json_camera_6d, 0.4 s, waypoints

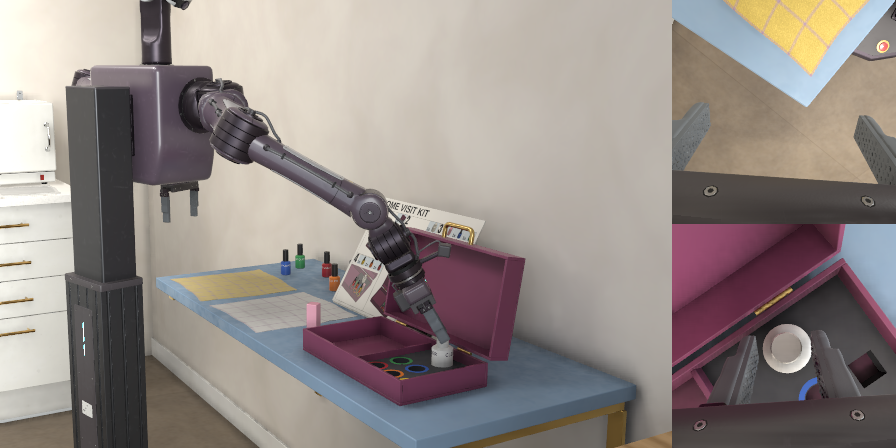R 206 213 1744, 50 85 16, 0 18 -98, 40. L -443 -25 2539, 0 98 18, -50 15 -86, 110. Base. Camera 607, 0 -98 -18
{"right": {"position": [0.206, 0.213, 1.744], "rotation": [0.866, -0.492, -0.090, 0.001, 0.181, -0.984], "gripper": 0.040}, "left": {"position": [-0.443, -0.025, 2.539], "rotation": [0.869, 0.086, -0.488, -0.495, 0.153, -0.855], "gripper": 0.110}, "base": [0.000, 0.000, 0.000]}

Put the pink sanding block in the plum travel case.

{"right": {"position": [0.171, 0.169, 1.772], "rotation": [0.874, -0.485, 0.034, 0.138, 0.180, -0.974], "gripper": 0.052}, "left": {"position": [-0.443, -0.025, 2.539], "rotation": [0.869, 0.084, -0.488, -0.496, 0.153, -0.855], "gripper": 0.110}, "base": [0.000, 0.000, 0.000]}
